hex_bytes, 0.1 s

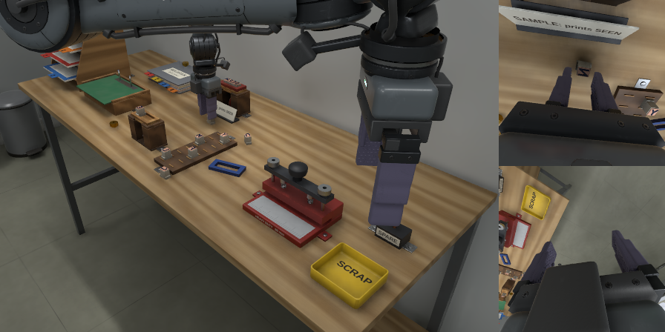R 129 255 362, 0 100 0, -10 0 -100, 94. L -139 579 1207, 0 100 0, 63 0 -77, 34. Base. Camera 618, -1 54 84, 100 2 0

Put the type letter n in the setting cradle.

8008008008008008000008027FE82F800800800A42800800800
